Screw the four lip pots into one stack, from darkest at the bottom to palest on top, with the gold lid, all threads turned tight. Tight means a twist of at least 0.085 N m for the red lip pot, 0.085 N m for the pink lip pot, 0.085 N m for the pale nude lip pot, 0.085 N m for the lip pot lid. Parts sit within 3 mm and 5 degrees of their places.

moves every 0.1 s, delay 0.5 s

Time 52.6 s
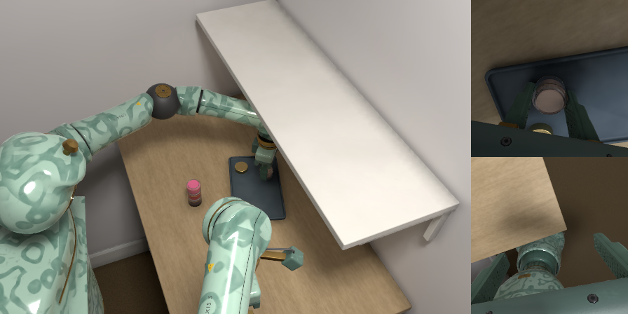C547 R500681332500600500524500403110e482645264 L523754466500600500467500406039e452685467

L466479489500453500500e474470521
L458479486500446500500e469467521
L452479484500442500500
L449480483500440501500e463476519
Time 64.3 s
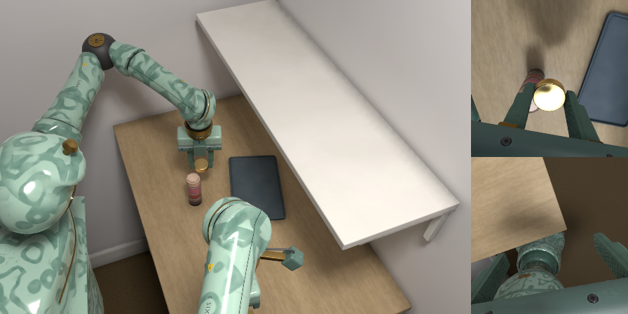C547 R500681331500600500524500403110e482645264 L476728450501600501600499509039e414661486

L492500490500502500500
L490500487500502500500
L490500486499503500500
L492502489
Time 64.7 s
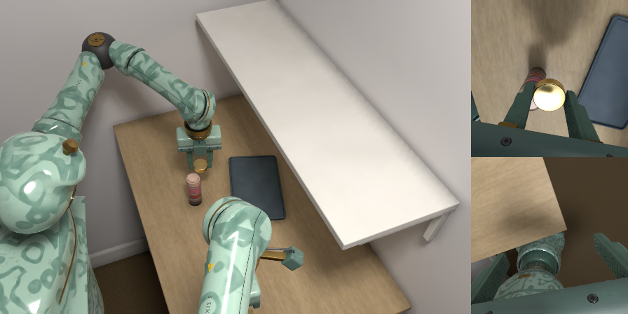C547 R500681332500600500524500403110e482645264 L476728450500600500599500511039e414660486

L494503493500501500500
L497505497
L499506499
L499507500
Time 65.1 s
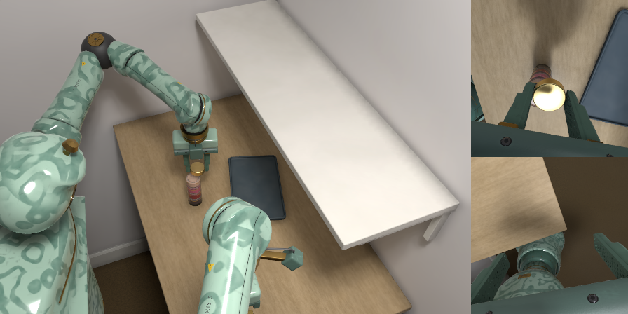C547 R500681332500600500524500403110e482645264 L473728446500600501600500509039e414660486

L499506500500504500500
L499505500500522500500
L500505500499543501500
L500505500499554501500
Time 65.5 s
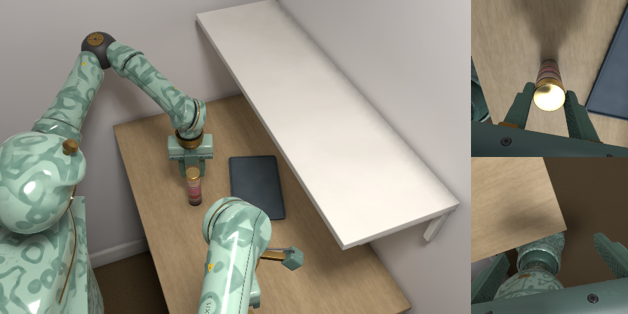C547 R500681332500600500524500403110e482645264 L471729443500600500600500507039e414660486

L500505500500556501500
L500505500500556500500
L500505500500556501500
L500505500500556501500
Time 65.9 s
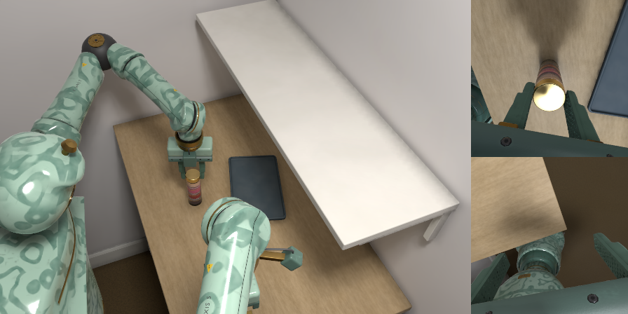C547 R499680331500600500524500403110e482644264 L471731443501600500600499501039e414662486

L500505500499556501500
L500505501499557501500
L500505501500557500504
L500505500500557500500
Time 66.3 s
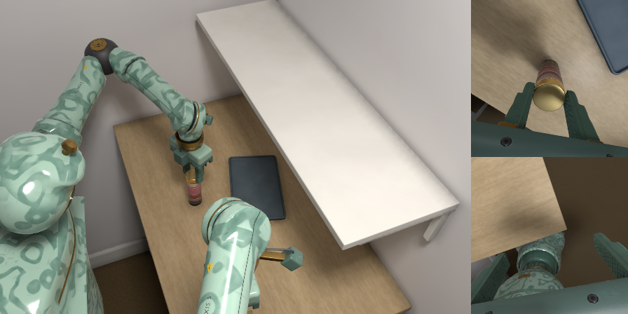C547 R499681331500600500524500403110e482645264 L471731443501600500567500426039e414666488

L500505500500556500500e502507500
L500505501500556500500
L499505501500556500500
L499505501500556500500
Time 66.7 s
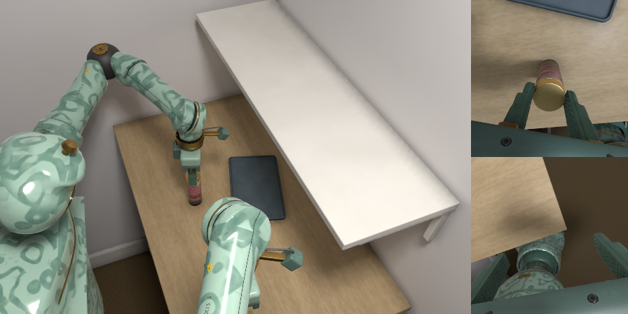C547 R499681331500600500524500403110e482645264 L471731442500600500503500400039e415670489

L500505501500557501500
L500505501500557501500
L500505501500557500500
L499505501500556500500
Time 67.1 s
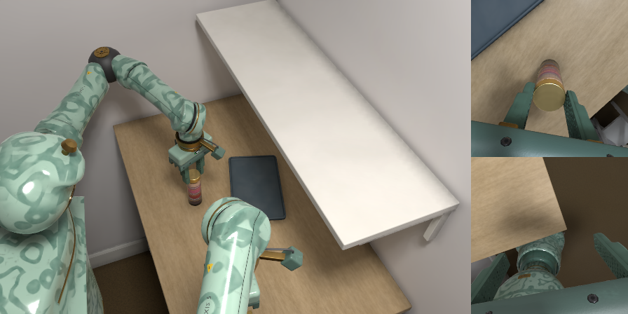C547 R499681331500600500524500403110e482644264 L471731442500600500423500436040e415673489

L499505502500556500500
L500505502500556501500
L500505502500557501500e501506500
L500505502500557501500
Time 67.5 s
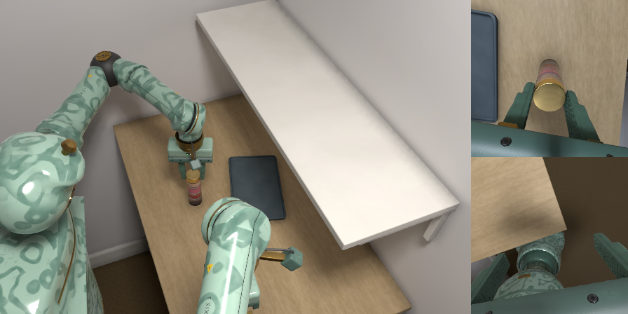C547 R499681331500600500524500403110e482644264 L471731442500600500401500511040e415677489

L500505502500557501500
L500505502500556501500
L500505502500557500500
L500505501500556500500
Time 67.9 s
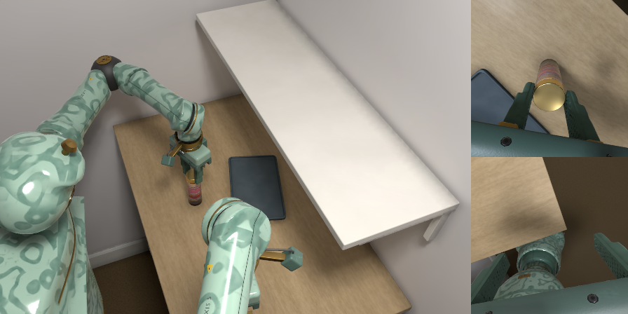C547 R499681331500600500524500403110e482644264 L471731442501600500439501579040e415681490

L500505501501557501500
L500505501501556501500
L501505502500553501500
L501505501500534501500
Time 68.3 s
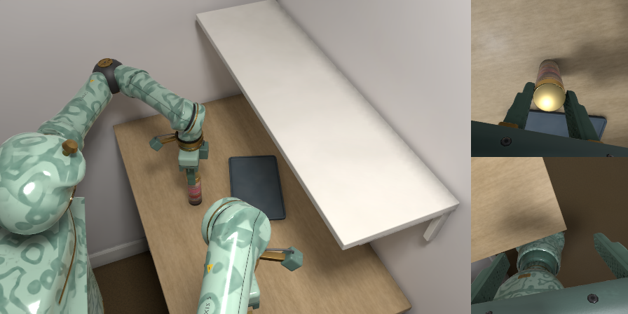C547 R499681331500600500524500403110e482645264 L471731442500600499515501599040e415683490

L500505501500514500500
L500505501500503500500
hold
L500505501500500500511
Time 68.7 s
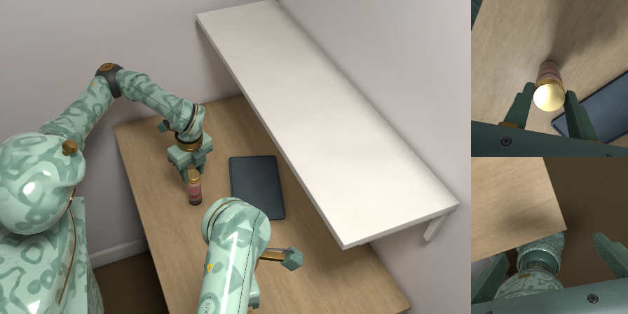C547 R499681331500600500524500403110e482645264 L471732442500600500575500566040e415687490

hold
L500504501
hold
L499498499500497500500
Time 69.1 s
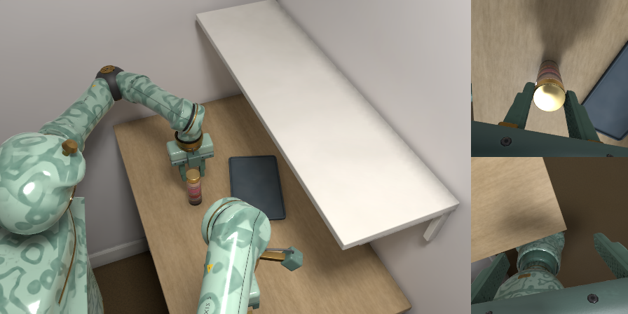C547 R499681331500600500524500403110e482645264 L471732443501600500595500531040e415688490

L500499500500478500500
L500500500500457500500
L500499499501447499500
L499499499501445499500e500488500
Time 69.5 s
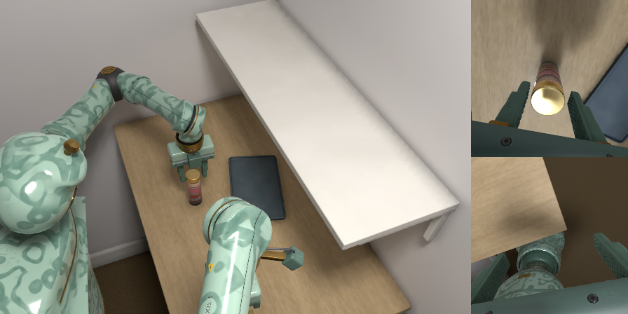C547 R500681332500600500524500403110e482645264 L471733443500600500595500531051e415689490

L499499499500444499500
L500499500500444499500
L500499500500445499500
L499499500500444500500
